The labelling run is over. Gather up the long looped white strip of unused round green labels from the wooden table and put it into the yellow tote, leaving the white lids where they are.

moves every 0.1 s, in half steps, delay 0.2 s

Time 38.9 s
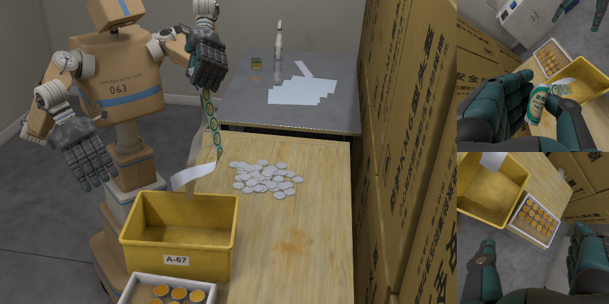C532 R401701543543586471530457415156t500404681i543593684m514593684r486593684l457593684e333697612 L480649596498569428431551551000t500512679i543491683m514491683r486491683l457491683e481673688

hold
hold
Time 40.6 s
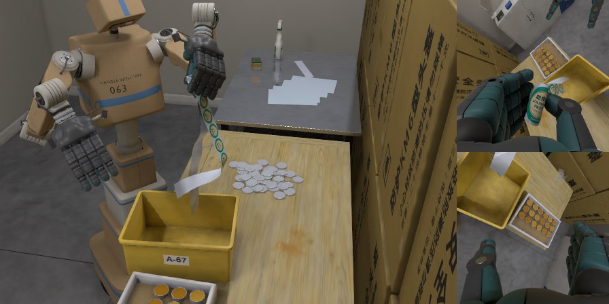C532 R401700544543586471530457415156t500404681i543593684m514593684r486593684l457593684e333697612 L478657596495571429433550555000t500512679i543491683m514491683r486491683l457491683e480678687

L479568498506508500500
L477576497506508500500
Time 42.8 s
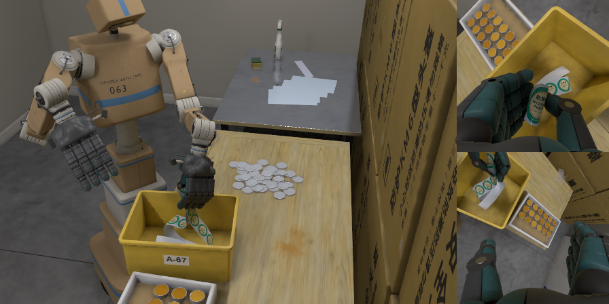C532 R401700544543586471530456415156t500404681i543593684m514593684r486593684l457593684e333697612 L465763585480589459436519574000t500511679i543491683m514491683r486491683l457491683e458721692

L502556505504500495500
L501552507504500495500
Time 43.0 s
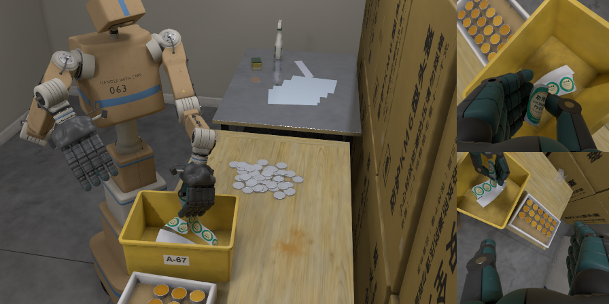C532 R401700544543586471530456415156t500404681i543593684m514593684r486593684l457593684e333697612 L466771585481591462436518575000t500511679i543491683m514491683r486491683l457491683e457721691

L501542507502500496500
L501536509500500496500
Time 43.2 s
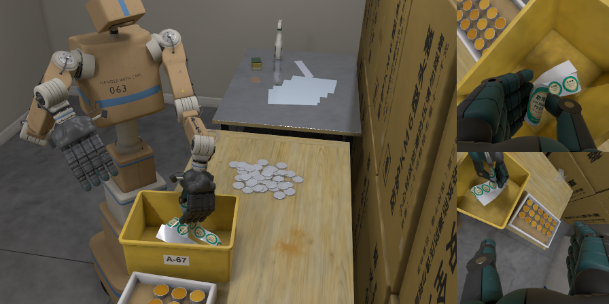C532 R401700544543586471530456415156t500404681i543593684m514593684r486593684l457593684e333697612 L466778585483592464436518575000t500511679i543491683m514491683r486491683l457491683e456720691

L501528509500500496500
L500522511502500496500
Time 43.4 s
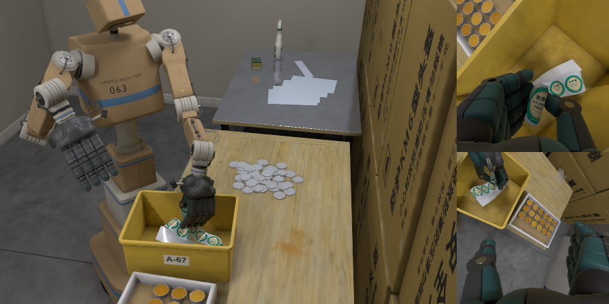C532 R401700544543586471530456415156t500404681i543593684m514593684r486593684l457593684e333697612 L466783585484592464437518575000t500511679i543491683m514491683r486491683l457491683e456719690

L500514511
L498508510
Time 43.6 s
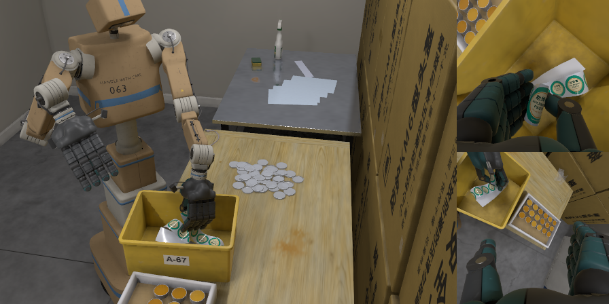C532 R401700544543586471530457415156t500404681i543593684m514593684r486593684l457593684e333697612 L467787585485592465437518575000t500511679i543491683m514491683r486491683l457491683e456719690

L498500510
hold
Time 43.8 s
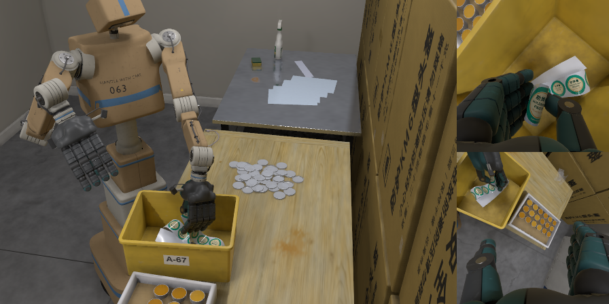C532 R401700544543586471530457415156t500404681i543593684m514593684r486593684l457593684e333697612 L467789585486593465437518575000t500511679i543491683m514491683r486491683l457491683e455718689

hold
hold
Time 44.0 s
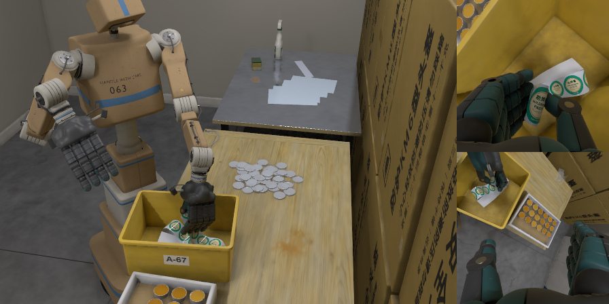C532 R401700544543586471530457415156t500404681i543593684m514593684r486593684l457593684e333697612 L467789585486593465437518575000t500511679i543491683m514491683r486491683l457491683e455719689

hold
hold
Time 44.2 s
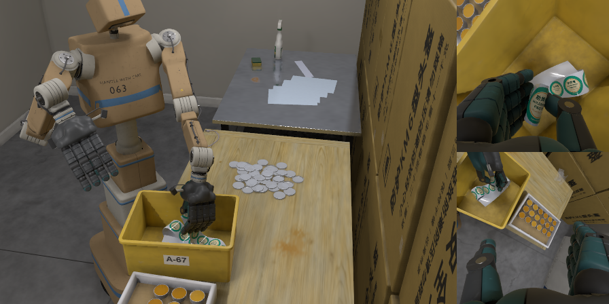C532 R401700544543586471530457415156t500404681i543593684m514593684r486593684l457593684e333697612 L467789585486593465437518575000t500511679i543491683m514491683r486491683l457491683e455719689

hold
hold
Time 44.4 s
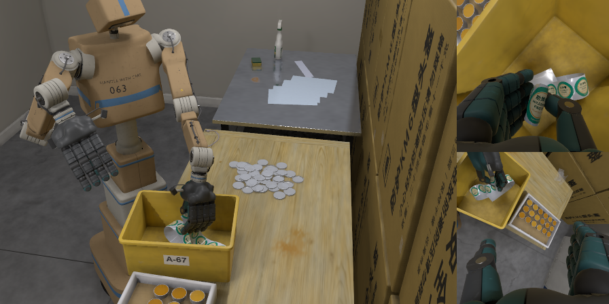C532 R401700544543586471530457415156t500404681i543593684m514593684r486593684l457593684e333697612 L467789585486593465437518575000t500511679i543491683m514491683r486491683l457491683e455719689

hold
hold
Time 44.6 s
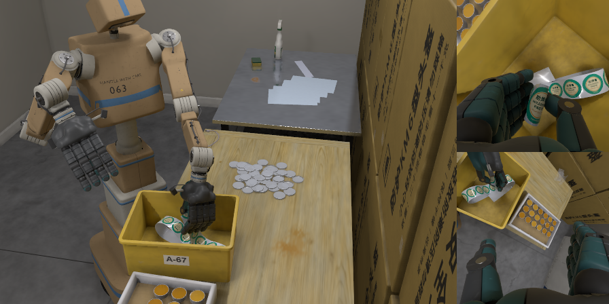C532 R401700544543586471530457415156t500404681i543593684m514593684r486593684l457593684e333697612 L467789585486593465437518575000t500511679i543491683m514491683r486491683l457491683e455719689

hold
hold
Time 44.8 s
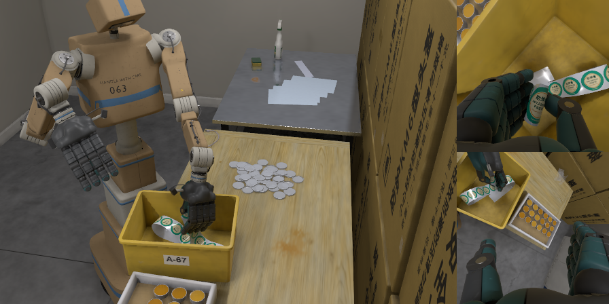C532 R401700544543586471530457415156t500404681i543593684m514593684r486593684l457593684e333697612 L467789585486593465437518575000t500511679i543491683m514491683r486491683l457491683e455719689

hold
hold
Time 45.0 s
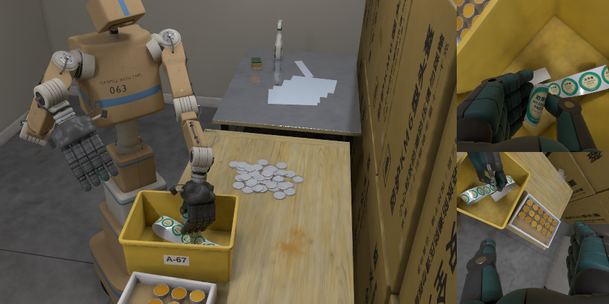C532 R401700544543586471530457415156t500404681i543593684m514593684r486593684l457593684e333697612 L467789585486593465437518575000t500511679i543491683m514491683r486491683l457491683e455719689

hold
hold
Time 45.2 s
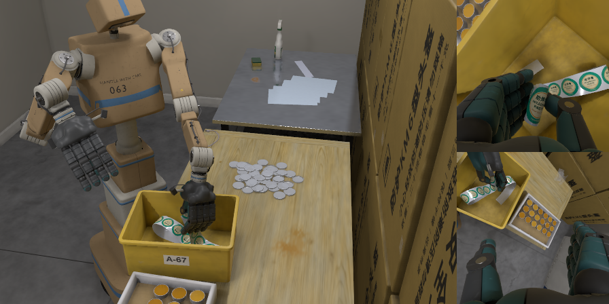C532 R401700544543586471530457415156t500404681i543593684m514593684r486593684l457593684e333697612 L467789585486593465437518575000t500511679i543491683m514491683r486491683l457491683e455719689

hold
hold
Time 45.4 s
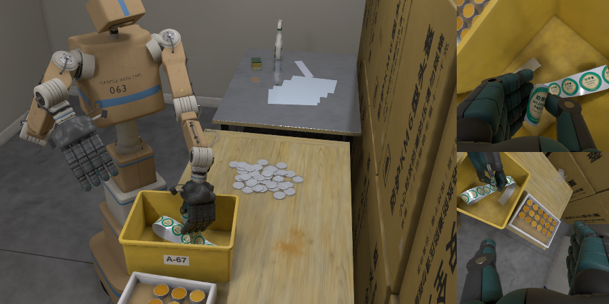C532 R401700544543586471530457415156t500404681i543593684m514593684r486593684l457593684e333697612 L467789585486593465437518575000t500511679i543491683m514491683r486491683l457491683e455719689

hold
Lt500486493i500505498m500505498r500505498l500505498
Lt500509501i500484503m500484503r500484503l500484503
Lt500535504i500460503m500460503r500460503l500460503
Lt500554503i500452502m500452502r500452502l500452502
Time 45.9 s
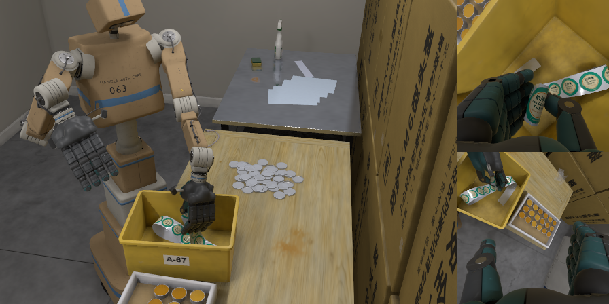C532 R401700544543586471530457415156t500404681i543593684m514593684r486593684l457593684e333697612 L467789585486593465437518575000t500511679i543490683m514490683r486490683l457490683e455719689

hold
Lt500533499i500479498m500479498r500479498l500479498
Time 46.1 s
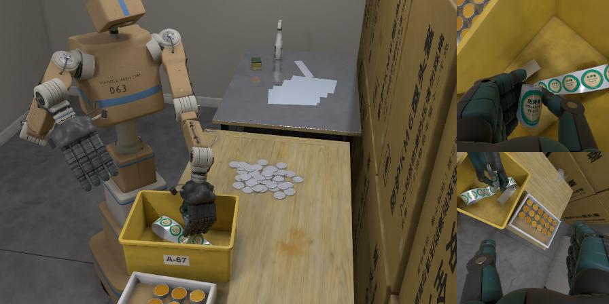C532 R401700544543586471530457415156t500404681i543593684m514593684r486593684l457593684e333697612 L467789585486593465437518575031t500524681i543468686m514468686r486468686l457468686e455719689

Lt500521498i500486498m500486498r500486498l500486498
Lt500513498i500491498m500491498r500491498l500491498
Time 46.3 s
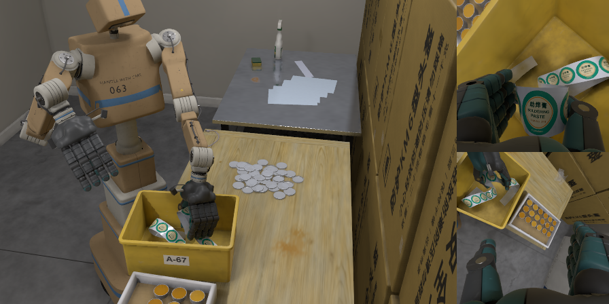C532 R401700544543586471530457415156t500404681i543593684m514593684r486593684l457593684e333697612 L467789585486593465437519575083t500553683i543445686m514445686r486445686l457445686e455719689

hold
hold
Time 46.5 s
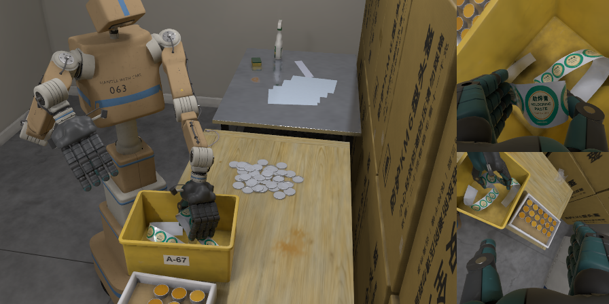C532 R401700544543586471530457415156t500404681i543593684m514593684r486593684l457593684e333697612 L467789585486593465437519575101t500564682i543437684m514437684r486437684l457437684e455719689

hold
hold
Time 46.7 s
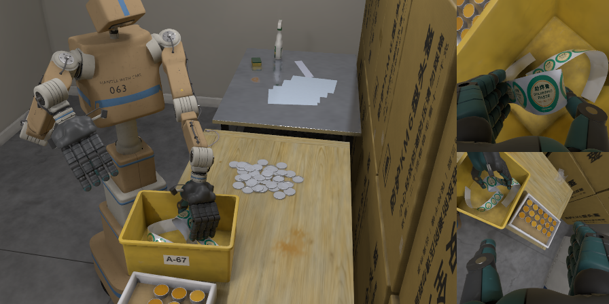C532 R401700544543586471530457415156t500404681i543593684m514593684r486593684l457593684e333697612 L467789585486593465437518575108t500568681i543434684m514434684r486434684l457434684e455719689

hold
hold
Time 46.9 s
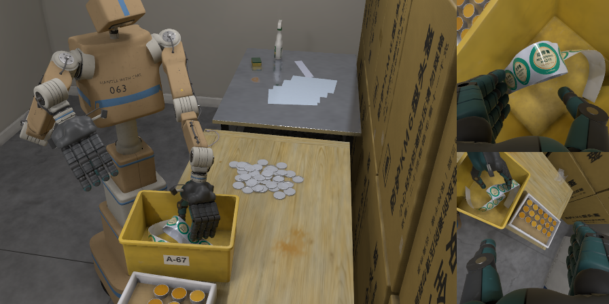C532 R401700544543586471530457415156t500404681i543593684m514593684r486593684l457593684e333697612 L467789585486593465437518575109t500569681i543434683m514434683r486434683l457434683e455719689

L498492510
L498484510
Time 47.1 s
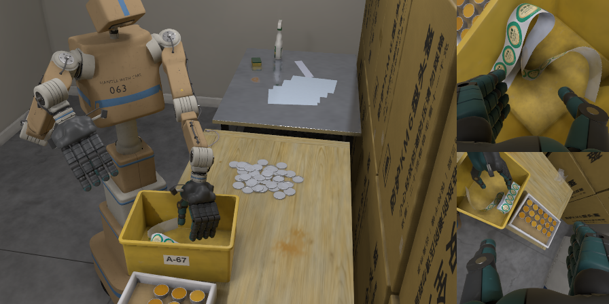C532 R401700544543586471530457415156t500404681i543593684m514593684r486593684l457593684e333697612 L467789585486593465437518575110t500569681i543434683m514434683r486434683l457434683e455719689

L498470510
L497448507
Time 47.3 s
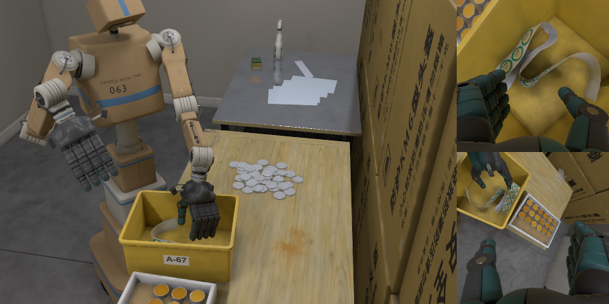C532 R401700544543586471530457415156t500404681i543593684m514593684r486593684l457593684e333697612 L467789585486593465437518575110t500569681i543434683m514434683r486434683l457434683e455719690

L498426506
L498408504
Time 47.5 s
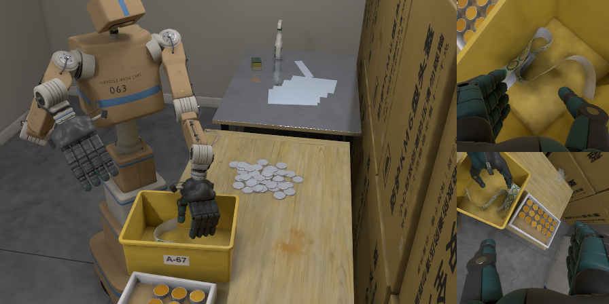C532 R401700544543586471530457415156t500404681i543593684m514593684r486593684l457593684e333697612 L467785585486593465437519575110t500569681i543434683m514434683r486434683l457434683e455720690

L500398504
L500394504
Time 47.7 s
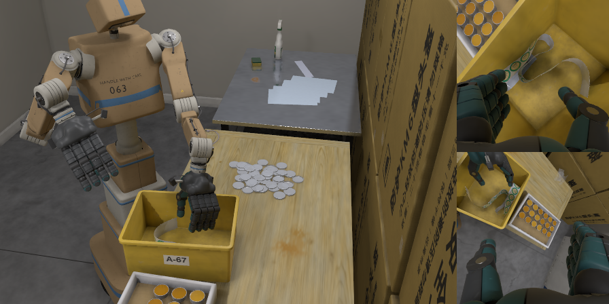C532 R401700544543586471530457415156t500404681i543593684m514593684r486593684l457593684e333697612 L467777585486593465437519575110t500569681i543434683m514434683r486434683l457434683e455720690

L498394504
L498394504
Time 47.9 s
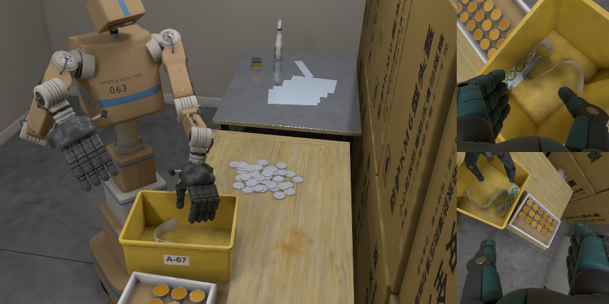C532 R401700544543586471530457415156t500404681i543593684m514593684r486593684l457593684e333697612 L467766585486592465437519575110t500569681i543434683m514434683r486434683l457434683e456719690

L498398504
L500410504
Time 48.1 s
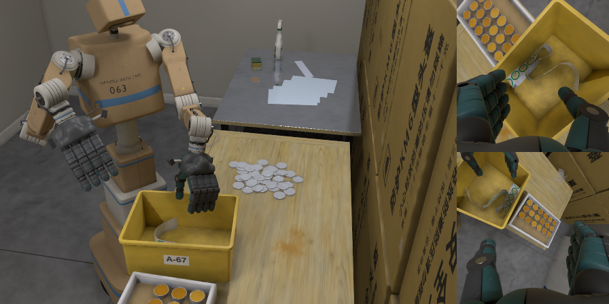C532 R401700544543586471530457415156t500404681i543593684m514593684r486593684l457593684e333697612 L467755585486592465437519575110t500569681i543434683m514434683r486434683l457434683e457716688

L498430506
L498454506
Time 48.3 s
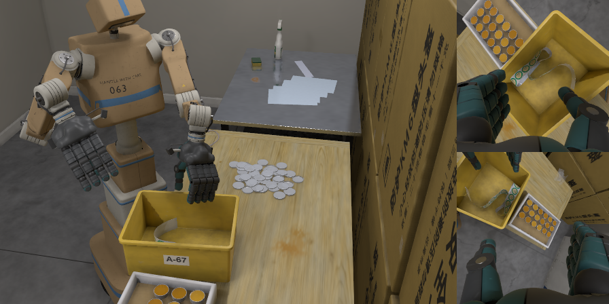C532 R401700544543586471530457415156t500404681i543593684m514593684r486593684l457593684e333697612 L467745585486593465437519575110t500569681i543434683m514434683r486434683l457434683e459712687

L500474504
L500488504
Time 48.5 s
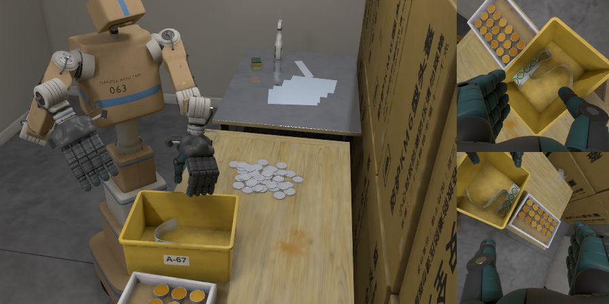C532 R401700544543586471530457415156t500404681i543593684m514593684r486593684l457593684e333697612 L467738585486593465437519575110t500569681i543434683m514434683r486434683l457434683e460708685

hold
hold
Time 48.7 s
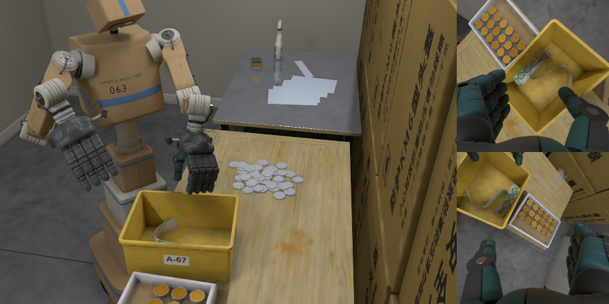C532 R401700544543586471530457415156t500404681i543593684m514593684r486593684l457593684e333697612 L467736585486593465437519575110t500569681i543434683m514434683r486434683l457434683e460706685

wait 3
L501496507
L502498510
hold
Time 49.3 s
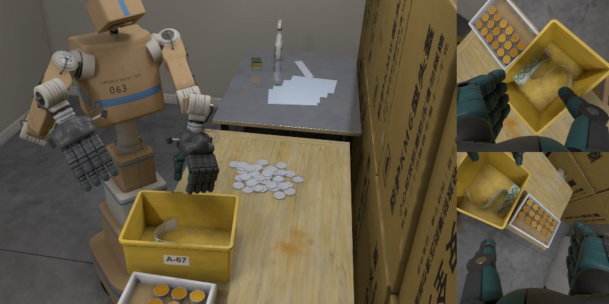C532 R401700544543586471530457415156t500404681i543593684m514593684r486593684l457593684e333697612 L467737585486593465437519575110t500569681i543434683m514434683r486434683l457434683e460706685

hold
hold
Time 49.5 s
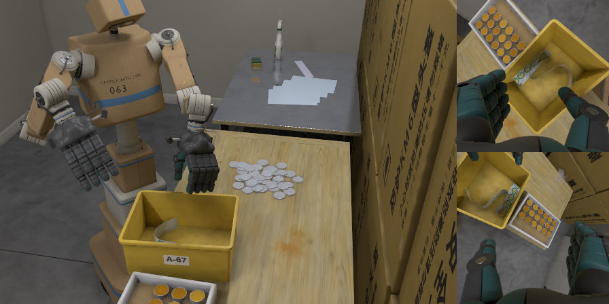C532 R401700544543586471530457415156t500404681i543593684m514593684r486593684l457593684e333697612 L467737586486593465437519575110t500569681i543434683m514434683r486434683l457434683e460706685

hold
hold
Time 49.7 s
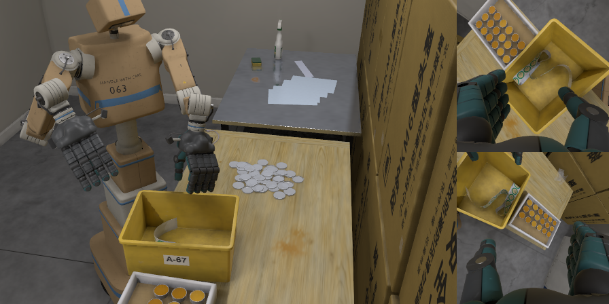C532 R401700544543586471530457415156t500404681i543593684m514593684r486593684l457593684e333697612 L467737586486593465437519575110t500569681i543434683m514434683r486434683l457434683e460707685

hold
hold
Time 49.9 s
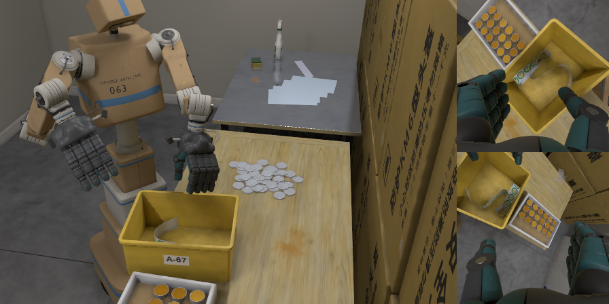C532 R401700544543586471530457415156t500404681i543593684m514593684r486593684l457593684e333697612 L467737586486593465437519575110t500569681i543434683m514434683r486434683l457434683e460707685

hold
hold
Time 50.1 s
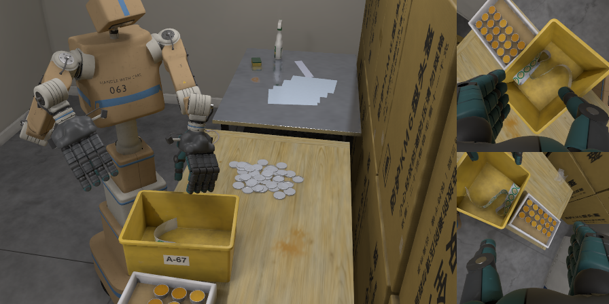C532 R401700544543586471530457415156t500404681i543593684m514593684r486593684l457593684e333697612 L467737586486593465437519575110t500569681i543434683m514434683r486434683l457434683e460707685

hold
hold
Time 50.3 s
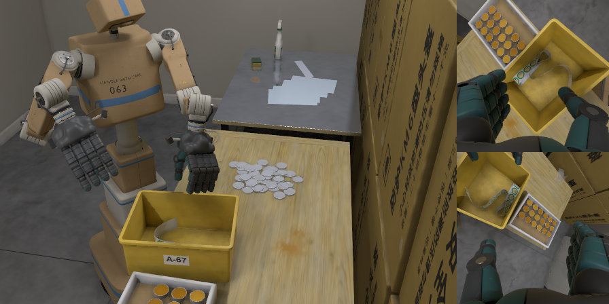C532 R401700544543586471530457415156t500404681i543593684m514593684r486593684l457593684e333697612 L467737586486593465437519575110t500569681i543434683m514434683r486434683l457434683e460707685

done
